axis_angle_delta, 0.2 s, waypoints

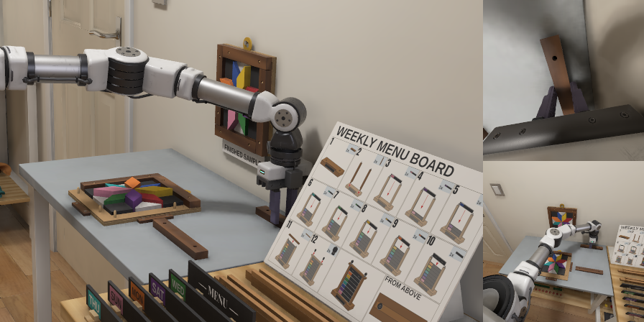R 903 -158 21, 0 0 -100, 98 20 0, 27. Base. Camera 294 -1666 598, 31 91 -27, 95 -31 4

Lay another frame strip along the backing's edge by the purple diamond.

position: -0.2 0.1 1.7; rotation: 0.00 0.00 -1.00 0.5; gripper: 2.0
base: 0.0 0.0 0.0
